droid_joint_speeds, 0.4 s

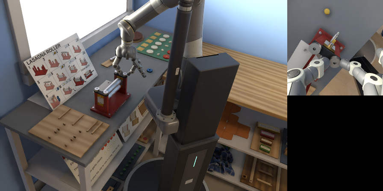R joints 10 2 43 132 -15 53 125, 366 200 1030, 0 2 -100, -27 -96 -2, 21, tips 0 -24 176, 30 95 176, 0 20 178, -30 107 171. Torso joints 778. Base. Camera -829 659 1870, 71 -35 -62, -39 -92 8

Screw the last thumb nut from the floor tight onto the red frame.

[0.02, 0.02, 0.01, -0.03, -0.02, 0.05, -1.81, 0.80, 0.000, -0.012, 0.001, 0.000, 0.032, -0.014, 0.000, 0.012, 0.001, 0.000, 0.018, -0.013, 0.000, 0.000, 0.000, 0.000]
